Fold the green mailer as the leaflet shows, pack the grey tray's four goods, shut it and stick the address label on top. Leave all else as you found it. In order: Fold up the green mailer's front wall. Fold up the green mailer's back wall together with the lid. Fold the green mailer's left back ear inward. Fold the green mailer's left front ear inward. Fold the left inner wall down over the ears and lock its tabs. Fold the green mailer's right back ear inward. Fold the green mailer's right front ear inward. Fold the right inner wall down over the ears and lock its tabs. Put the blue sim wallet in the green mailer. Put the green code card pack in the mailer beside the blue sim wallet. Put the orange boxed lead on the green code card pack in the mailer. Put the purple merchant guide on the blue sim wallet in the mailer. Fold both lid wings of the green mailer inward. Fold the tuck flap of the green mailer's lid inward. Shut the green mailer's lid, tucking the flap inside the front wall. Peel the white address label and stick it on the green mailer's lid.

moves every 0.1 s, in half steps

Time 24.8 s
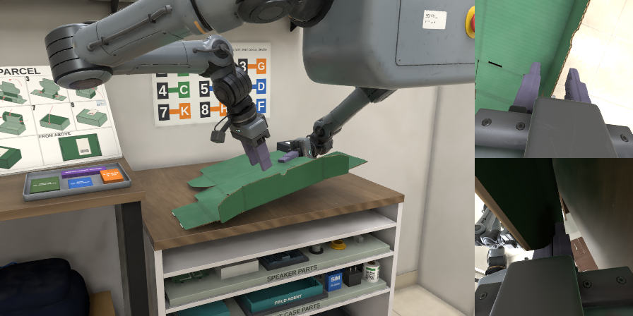C515 R534587563429516431519598504006e599520537 L514567494533590529556507418035e431502431

R499506498529496520500 L474484504502472485500
R498506497530496522500 L467496508502472485500
R499508494530496522500 L461510512501472486500
R501508497529496520500 L459518518502472485500e494496448
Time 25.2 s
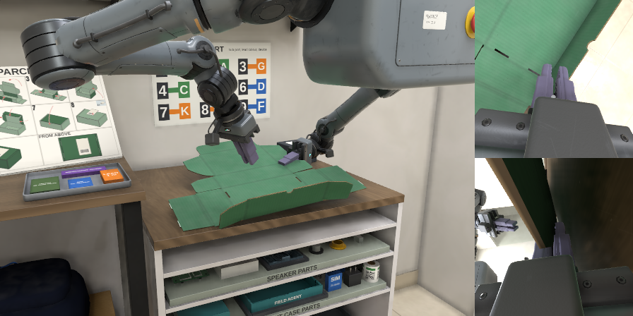C515 R534588562429520433504597524006e606518540 L508566495535586537571501430008e428501419

R502506499529496520500 L459520518503470486500
R501508497530496522500 L455520515503470486500
R501508497530496522500 L456520517502472485500
R499508498531498521500 L456520517503472486500
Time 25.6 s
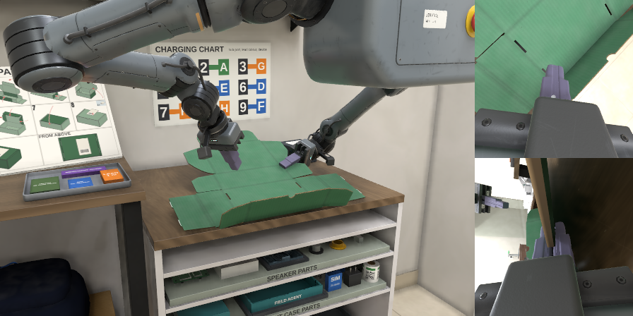C515 R534590562427523436486588546006e611517541 L497571500535581547586492450000e427501409

R499506498531496521500 L456520517503472486500
R502506499533496520500 L455520515501472486500
R503506498535498519500 L454518516501470486500
R507502500535498519500 L456518517503470486500
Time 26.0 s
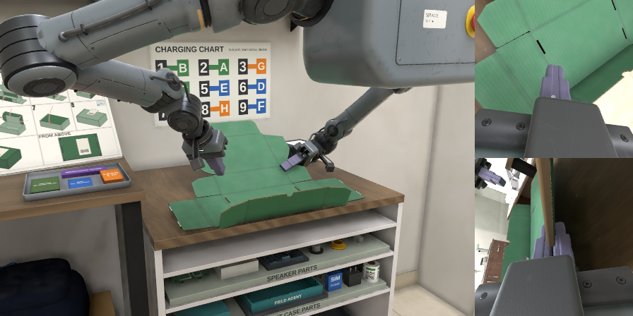C515 R534591561425527440474572565006e617515542 L487575504532577556594482470000e428502402

R510500501535498516500 L456520517503472486500
R511500503537500515500 L456520517503472486500
R513500502535500516500 L456520517503472486500
R513498502534500514500 L459522518502470485500
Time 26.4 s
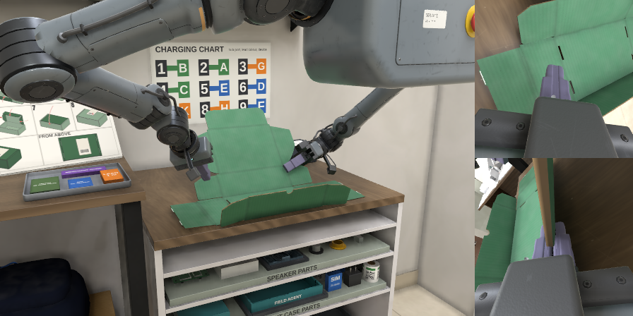C515 R537591561421532447467549580006e626510544 L478580507527572564596472490000e429503398

R513498502536500513500 L462520523502470485500
R514498503537500515500e529476506 L469518530503472486500
R515498502535498516500 L474520534502472487500
R514498501534498514500 L478520537502472487500
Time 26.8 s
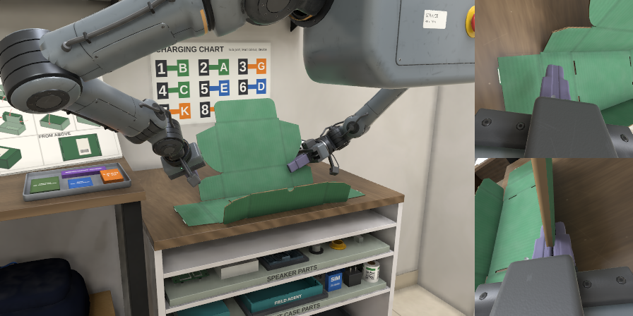C515 R540590561418536456462523590006e633506545 L470584514520568570592462511000e430508399

R513500502534500514500 L483520541503470486500e508524525
R513500502534500514500 L486520543502470485500
R514502501536500513500 L487520545501472486500
R512504500530500510500 L490516534501478490500
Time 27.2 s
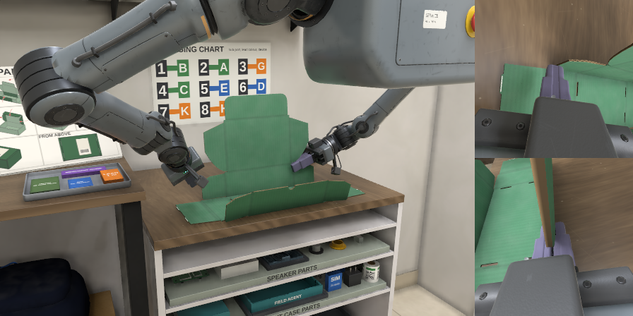C515 R542590561414537466461496592007e639503544 L467589523512566574582452530000e432514406

R505506501515500505500 L495508515
hold
R501506502 L500498500
hold
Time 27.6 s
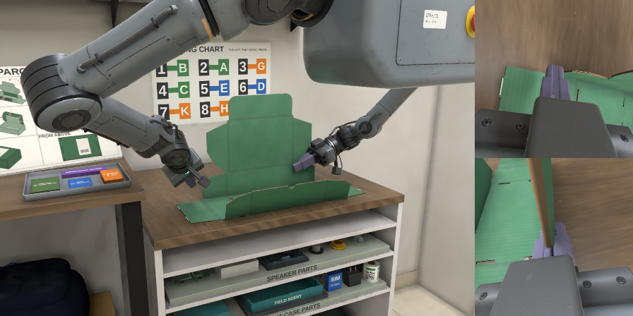C515 R543590561413537468462489592006e640503544 L466590525509565575580450533000e433515407

L503510512
L504530537500498500500
L506538548
L507530538
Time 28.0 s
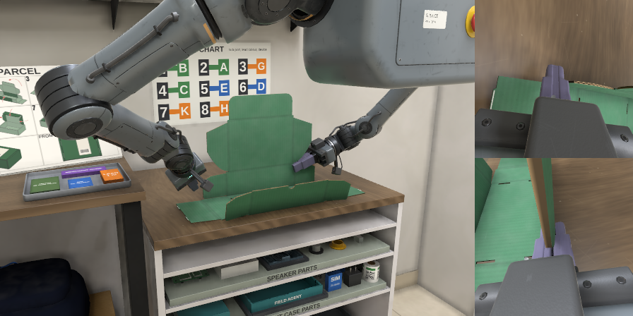C515 R543590561413537468462489592006e640503544 L467595532509565575580450534000e436520413

L509518515500500500500
L520508495
L529502475
L533500462
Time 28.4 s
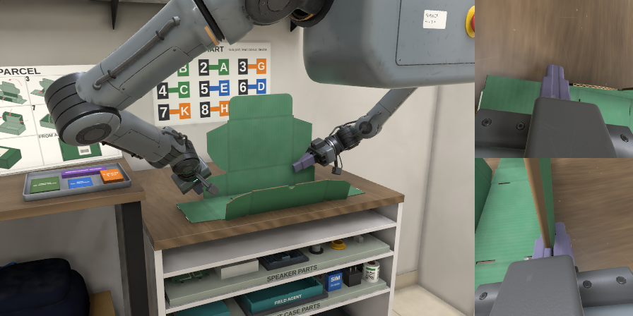C515 R543590562413537468462489592006e640502544 L470597533509565575580450534000e438522414

L543498467499502498500
L549496484495504496500e499500503
L558494495492506498500e501500518
L562492491488506503500e504502523
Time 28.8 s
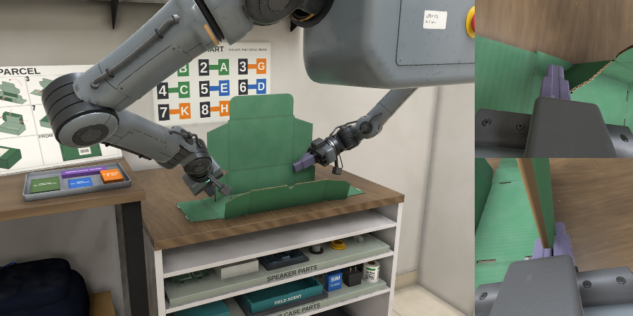C515 R543590562413537468462489592006e640503544 L481597527511568573580451534000e438522413

L568494489483508506500
L569494503476508507500
L561490517475510508500
L551488523475510508500
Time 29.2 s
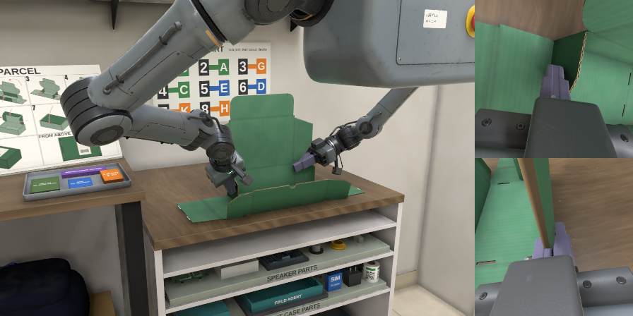C515 R543590562413537468462489592006e640503544 L495595527511579560585461536000e441524424

L539490526474508507500
L533494532474506507500
L525498534480504505500e535492586
L517500536490502503500
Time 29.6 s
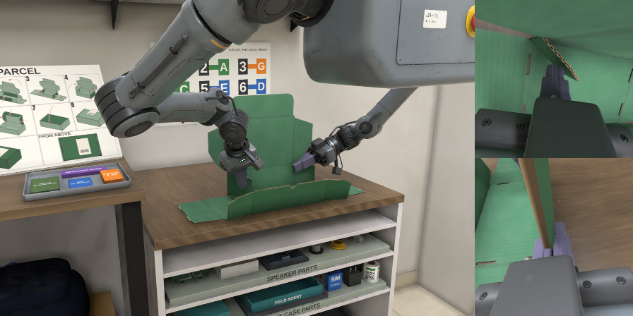C515 R543590562413537468461489592006e640503544 L503594533509589545588472537000e449524443

L508500533497500502500
L504500526498500501500
L501500518
hold
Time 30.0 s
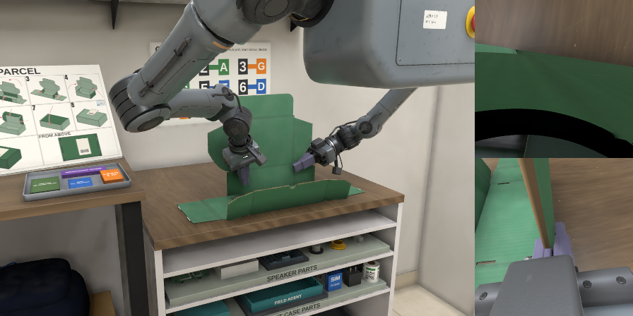C515 R543590562413537468462489592006e640503544 L504594539508590543589474538000e452524449

hold
hold
L502476492498500501500
L505436478493502500500
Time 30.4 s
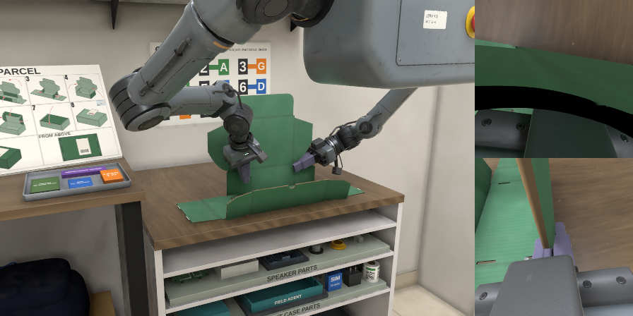C515 R543590562413537468462489592006e640503544 L505590538508590542589474538000e452523449

L504426453490502499500
L497454422488502500500
L495484398488502500500e459478464
L491500389488502500500e451466457
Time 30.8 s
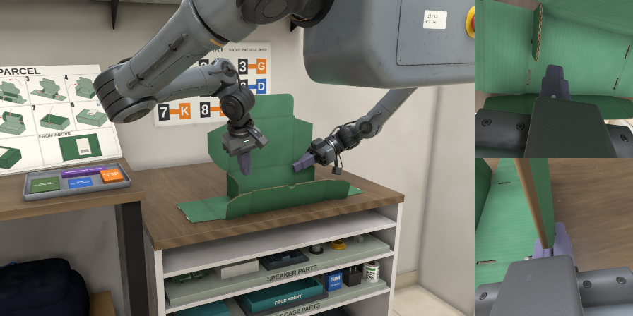C515 R543590562413537468462489592006e640503544 L504581520509593535589477538000e446519446

L488506388488502500500e452462454
L490508387488502500500e457472449
L491512389488502500500e467488441
L492520390487502498500e475498436
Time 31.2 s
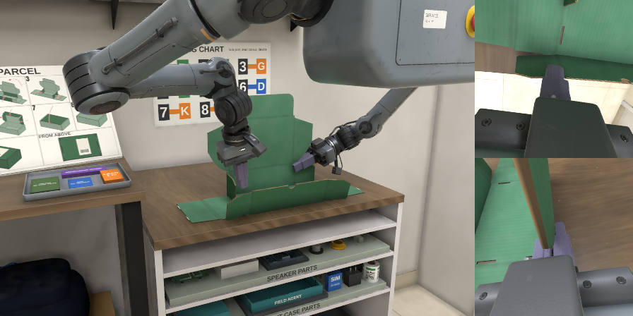C515 R543590562413537468462489592006e640502544 L502584496510596527590480539000e437513435

L493542415487502498500e486508445
L496576455488504500500
L491572496490502499500
L477530523
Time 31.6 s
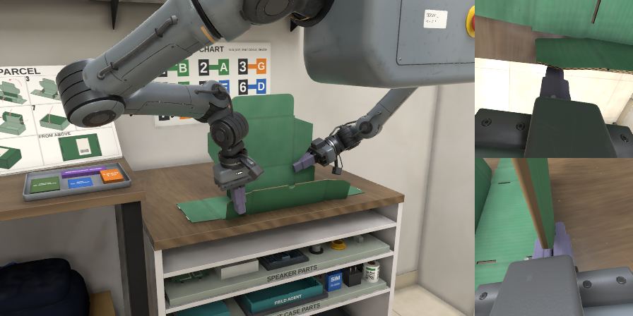C515 R543590562413537468462488592006e640502544 L500597488511598519590482539000e437517427

L466494541500500500500
L470484546
L481486549
L491486555497502499500
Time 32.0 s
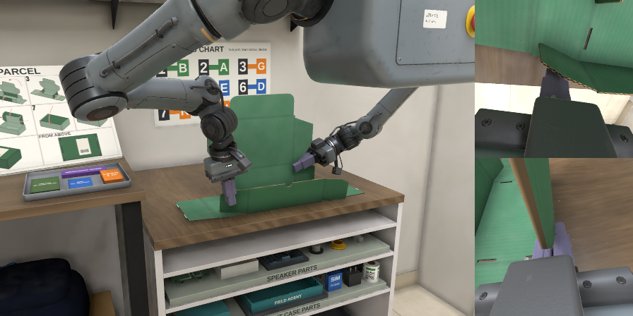C515 R543590562413537468462489592006e640503544 L494594499511598519591482539000e437515431

L507486559496502498500
L527486561496500498500
L540492551495500499500e528492570
L543494537495502499500e525482564
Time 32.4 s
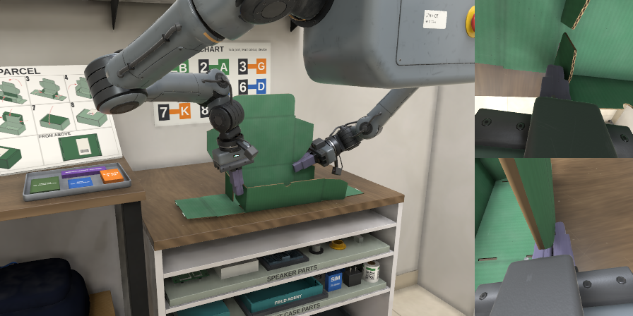C515 R543590562412536468462488592006e640503544 L500592511512598515591483538000e443514445

L542496524496500498500e524486551
L550500514496500498500e524492544
L550506502496502498500e521490539
L544506495e515492526
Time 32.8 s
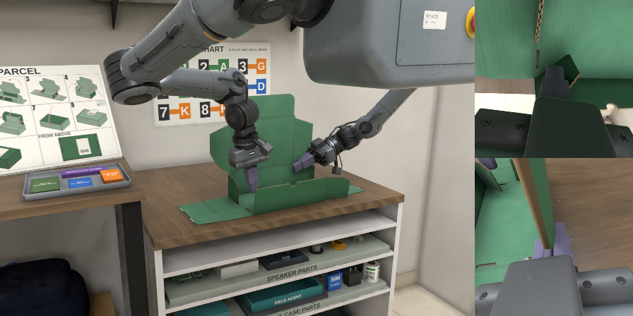C515 R543590562413537468462488592006e640503544 L510592513514598512591482538000e448512455

L533506489e509500511
L523506488
L516506488
L513504487
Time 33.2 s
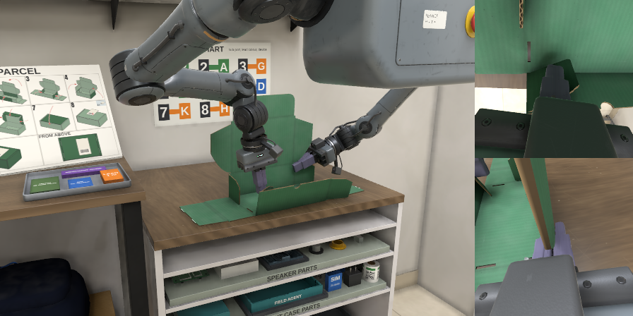C515 R543590562413537468462488592006e640502544 L515593511514598512591482538000e450512457

L510504489
L506502494
hold
hold
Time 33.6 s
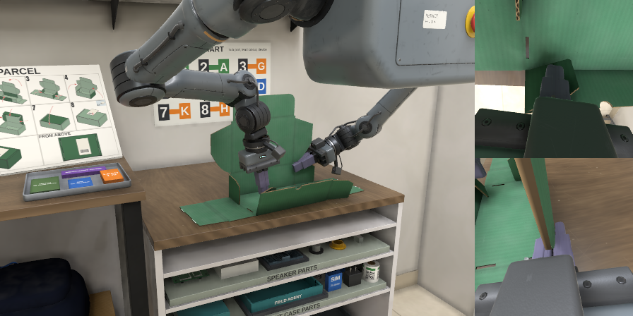C515 R543590562413537468462488592006e640502544 L517593510514598512591482538000e450513457

hold
L494460506510498501500
L484420512517496501500e465452493
L455422504520496502500e446436472
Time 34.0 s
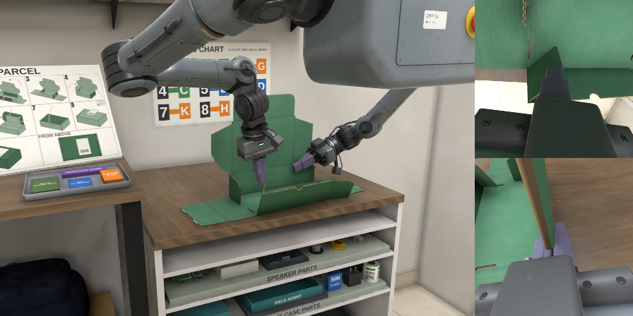C515 R543590562413537468461488592006e640503544 L514582511513597521590479538000e447508456

R501504497 L430442488523496503500e436452436
R503496498497500507500 L417458478522496501500e436474405
R507486500494500513500 L413466475520498502500e443488390
R509478504493500516500 L410470475520498502500
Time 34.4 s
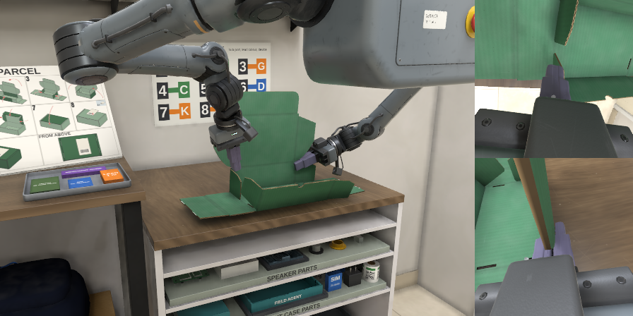C515 R544588562411531467462489592006e641504543 L495573507511592537590475536000e433501437

R509478504493500516500 L409470478520496502500
R509478504493500516500 L409468478520496502500
R509478504493502516500 L410468475520498502500
R510480505493502516500 L410468475520498502500
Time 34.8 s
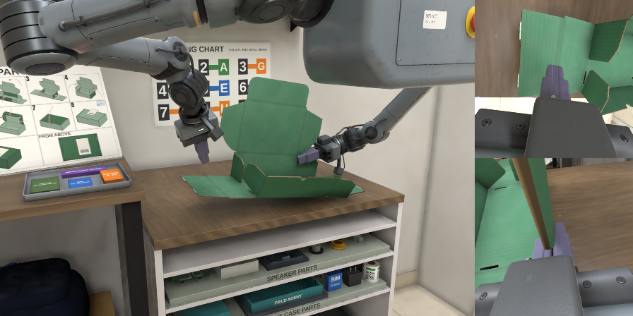C515 R546583563408521466463489592006e644508541 L478567502509587549589471535000e425495410

R509482504495500515500 L412476478522496501500
R505488501497500511500 L424508490524496502500
L439544504523496503500
R500498500499500503500 L467572515517498501500
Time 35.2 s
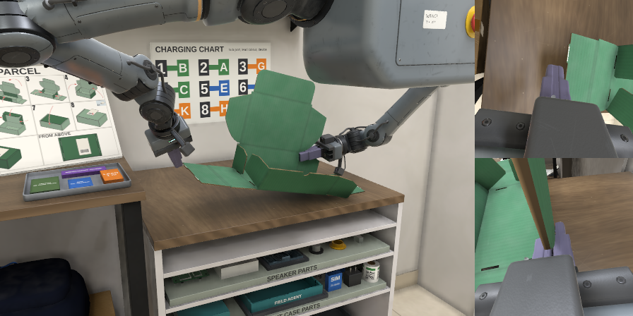C515 R547581563407514466464489593006e645510539 L460570501506577564589467532000e426491390

L491582524510498501500e503536521
L503556517
L502518508
hold
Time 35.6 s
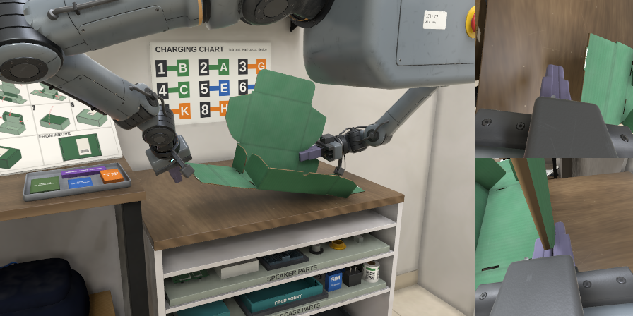C515 R548581564407514466464489593006e645510539 L460579504505575566589466531000e427496393

hold
L531508493500492500500
R498500501 L557508487502486499500
R497504499499500498500 L552484490502492496500
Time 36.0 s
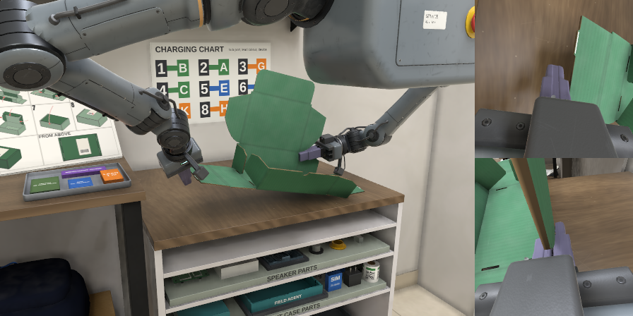C515 R547581564407515466464490593006e644510539 L467580501502574567586465536000e427498394

R493510500499500491500 L531458500502498492500
R486516499499500487500 L525450515499502487500
R486522499497502483500 L533458524500502484500
R487524501497502479500 L539476530499504479500
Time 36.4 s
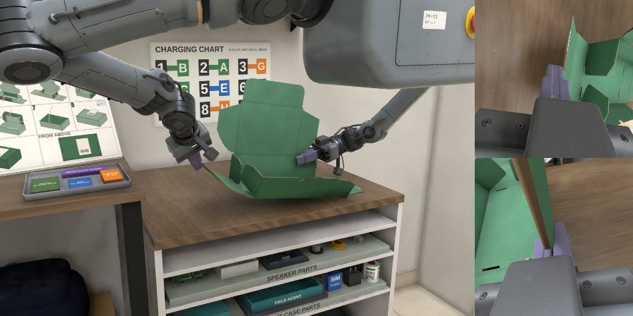C515 R545585563409525466464496593006e643508541 L474570505510573567583456536000e427497395

R488526500497502479500 L540494535498504478512
R488524500500502481500 L533508536495506480500
R489522497504502484500 L534518533494506483528
R495516499505502490500 L534516529495502496500e504516549
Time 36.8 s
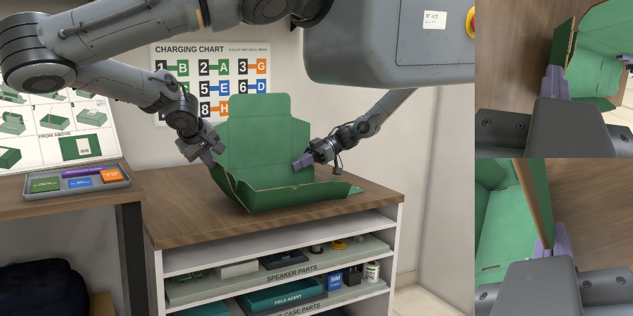C515 R542590563413537467465501594006e639504544 L482573512522574564577447535005e427501404

R497508499 L534510526495500510540
R500506500502502499500 L533506527493498523533
L532506525493496530536
L526502520491498528500
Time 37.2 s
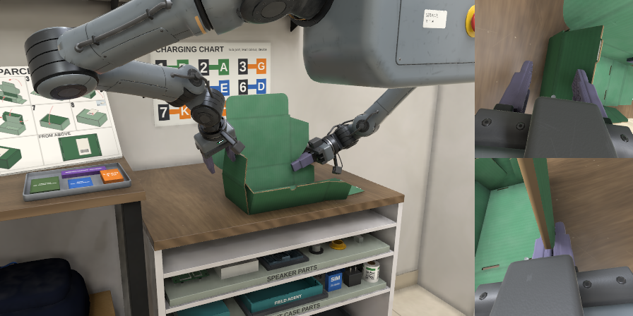C515 R542590563413538468465500594006e639503544 L489574518508579560585463538061e429505419

R501506497 L517502513493498523500
L512504512494498520500
L513506511494500520513
L513508513490500527500
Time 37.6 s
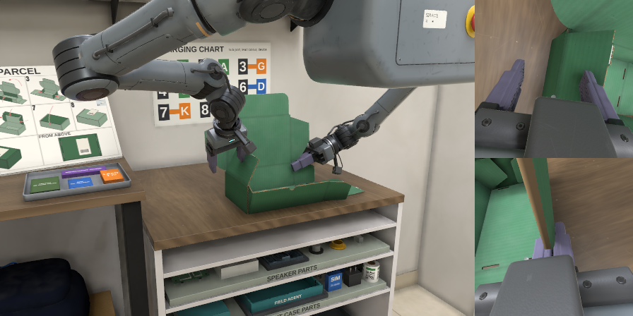C515 R542590563413538468465500594006e639503544 L492575521494583556589479540075e434507433

L514508515488498531505e548508602
L515512514489498528500e552506597
L516514511493500523505
L514522508494500513500
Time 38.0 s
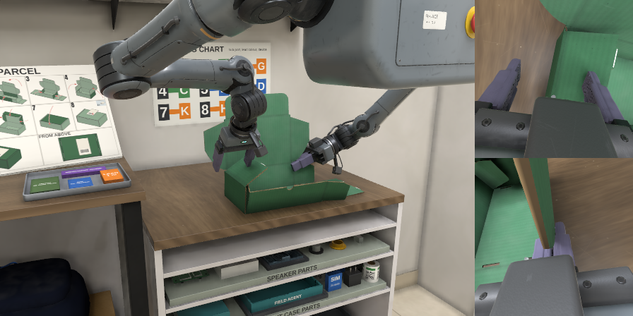C515 R542590563413538468466500594006e639503544 L495577524479584551591499541084e444509452

L513526506
L507520503
hold
hold
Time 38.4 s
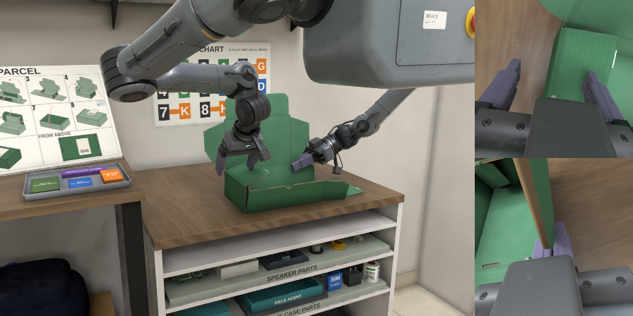C515 R542590563413538468466500594006e639503544 L497580524478584550591499541084e446510454

hold
hold
hold
hold
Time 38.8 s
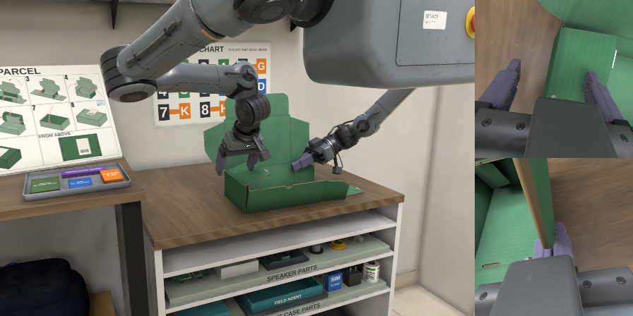C515 R542590563413538468466500594006e639503544 L497580524478584550591499541084e446510454

R501506495505500501500e497496502 L498522513501504502500
R503506493508500502500 L498538527501510502482
L500544523
R498506489 L507552512498502501476
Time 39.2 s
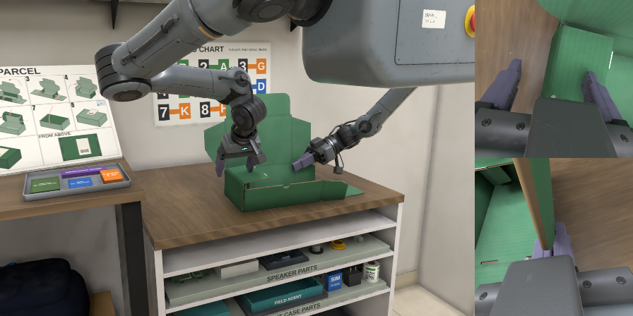C515 R543590564413538470467497594006e640502544 L497582528483583553594497535077e445510452

L513566506
L504580502493496509483
R503502498500500500500 L503502498500500500503
hold
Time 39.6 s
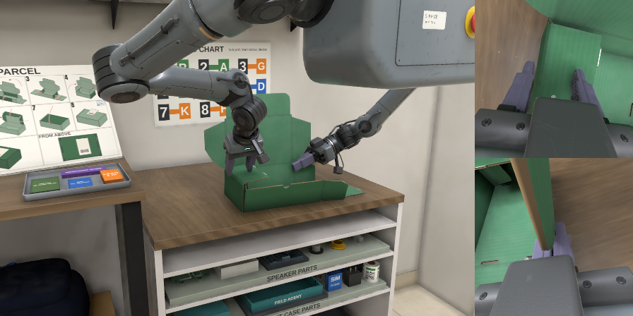C515 R543590564413538470467498594006e640502544 L499581529487582555594492534051e444510450

L496506498
hold
hold
hold
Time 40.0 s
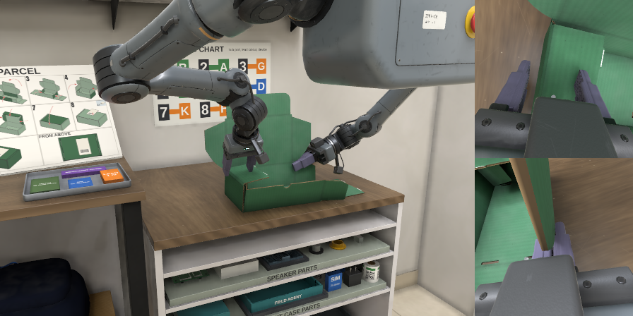C515 R543590564413539471467498594006e640502544 L499582529486583555594494534061e444510451

R500502496 L495506496
L490504495498500501500
R499504494507498503500 L489504493
R499504491512500504500 L487506494
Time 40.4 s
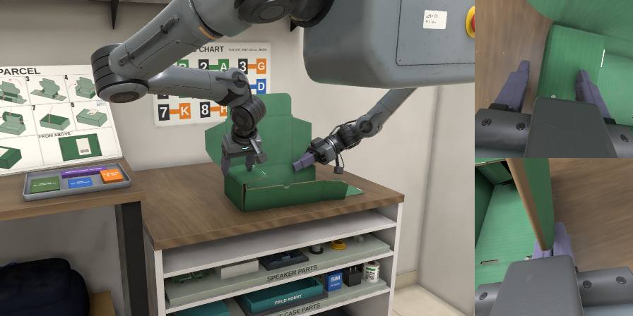C515 R543590564412539471467495594006e640502544 L498581529486583555594494534062e443510450

R499504494509500504500
hold
hold
hold
R498504497 L498516497493502509500
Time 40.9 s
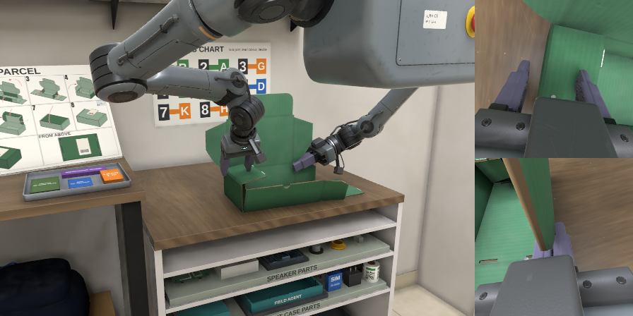C515 R543590563412538472467492594006e641502544 L497581528486583555594493534062e443510449

L499528498489504513500e526504531
L496540498491502512500
L495554499495500508497
L494570501
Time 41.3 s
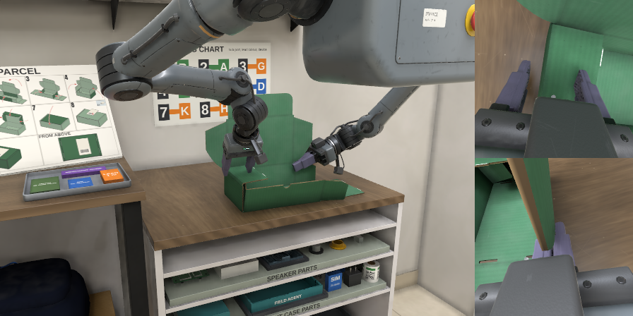C515 R543590563412538472467492594006e641502544 L498582529484583554595498532061e445509452

R502500499500500500500 L502500499500500500500e500500500
L502500499
L499498498498498504503
L500504500499498505500
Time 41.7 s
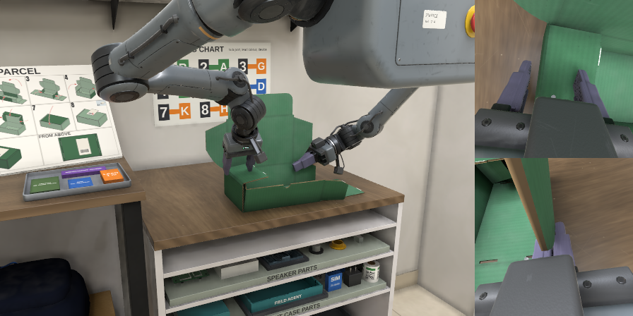C515 R543590563412538472467493594006e641502544 L499581529487583554595495531058e444510451

hold
hold
L504506500497498502478
L512506500497498502462e513500518
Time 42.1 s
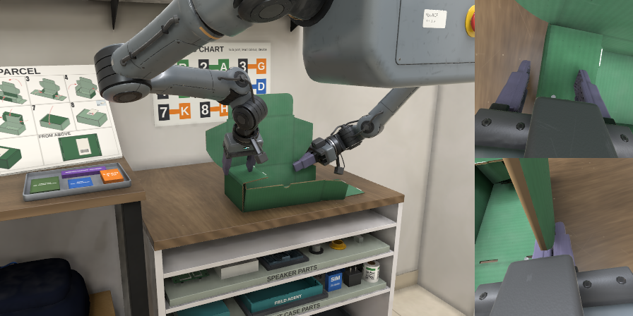C515 R544590563412538472467493594006e641502544 L499581529485583554595497532060e445510452

L517506501499498498500
L520506502500500496460
L514506501502500492460
L512508500503500489467
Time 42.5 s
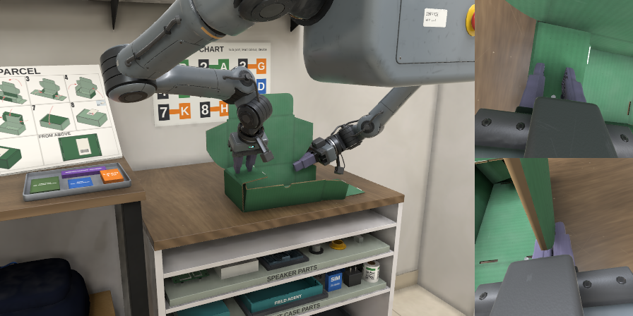C515 R544590564412538472467493594006e641502544 L503581531487583555594493533019e446510453

L508508498504500484500
L507510496505502481500
L504510495501516483500
L505508492497530488500
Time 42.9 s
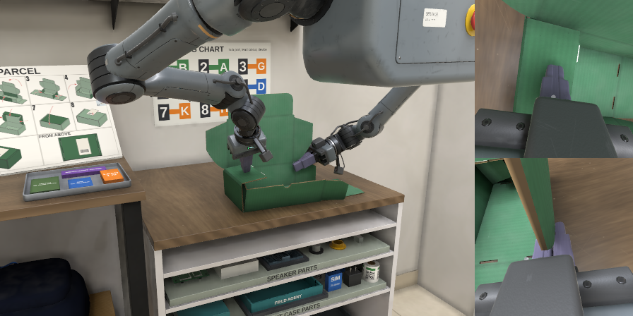C515 R544590564412538472467493594006e641502544 L505581531501582558594480528000e442510447

L502508492494534490500
L505508492494536490513e481480484
L509506492494538490500
L513504490493536492522
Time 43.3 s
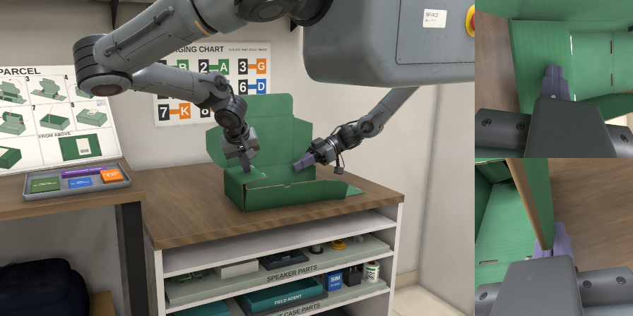C515 R543590563412538472467493594006e641502544 L506581530522583552596473503003e438506443

L514504489493536497500
L510508489492536502514
L511508487493536504500
L509508488494536506510
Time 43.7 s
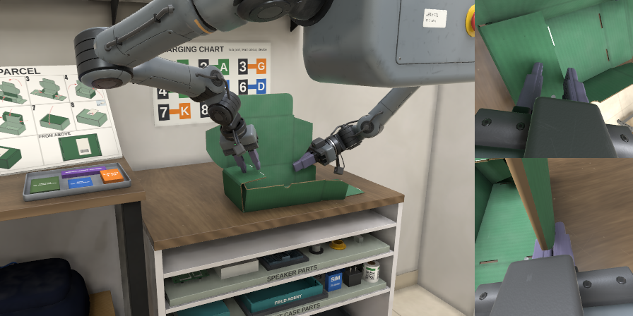C515 R543590563412538472467493594006e641502544 L509580529534585541594473479030e438503446

L511508484494538506500e506482522
L509510483497536507509e506480522
L509508480498536508500
L506510480496536509510
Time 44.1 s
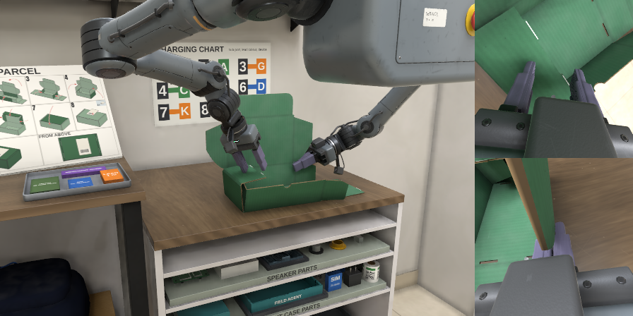C515 R543590563412538472467493594006e641502544 L511580527538587531587477457049e439498451

L510510478496536509500
L505510478499536510509
L505510474499538510500
L502510476501536509509
